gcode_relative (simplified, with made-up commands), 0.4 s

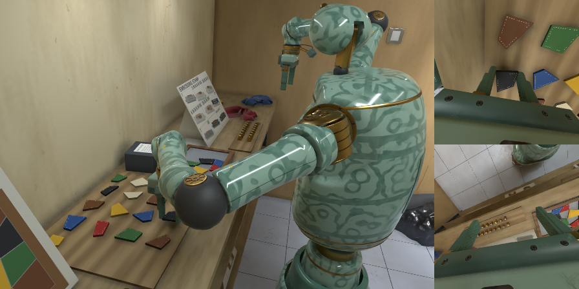R 307 -362 311, 0 0 -100, 0 100 0, 110. L 438 302 45, 0 0 -100, 100 8 0, 42. Base. Camera 31 909 585, 38 -83 -40, -90 -43 4

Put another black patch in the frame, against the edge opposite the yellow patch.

T2 G91 G1 X-0.2 Y0.3 Z30.8 A-0.2 B0.1 C0.0 S37.1
